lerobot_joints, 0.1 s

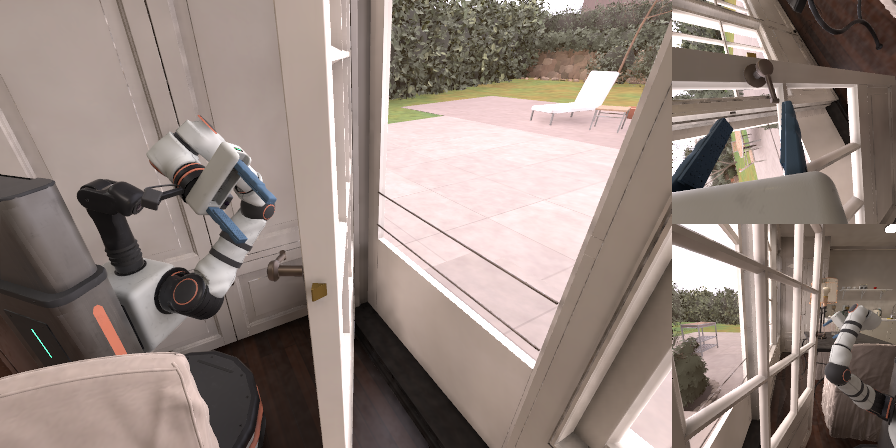R joints 126 19 96 -106 -101 -160, 3 -390 957, -31 -82 -49, -32 57 -75, 75. Torso joints 291. Camera -361 -701 1211, 82 31 -48, 34 -94 -4
{"j1.pos": 125.8, "j2.pos": 18.5, "j3.pos": 95.8, "j4.pos": -105.9, "j5.pos": -100.7, "j6.pos": -160.1, "grip.pos": 78, "t1.pos": 291.1}

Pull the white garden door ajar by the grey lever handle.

{"done": true}
